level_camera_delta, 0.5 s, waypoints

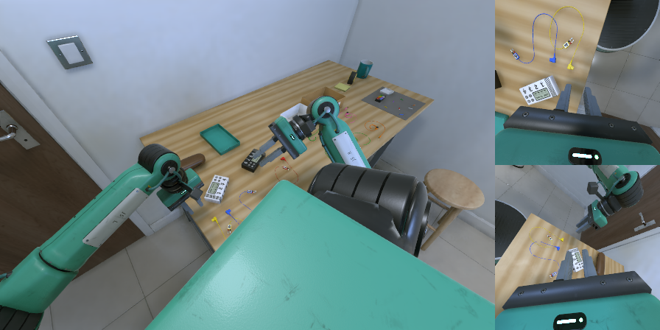R 36 418 392, -77 55 -31, -63 -68 36, 19. L -162 547 313, 19 98 1, -72 15 -68, 26. Camera 642, 0 75 66, 100 0 0

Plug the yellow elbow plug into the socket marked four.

R502552466518469492500 L544554512501524521500
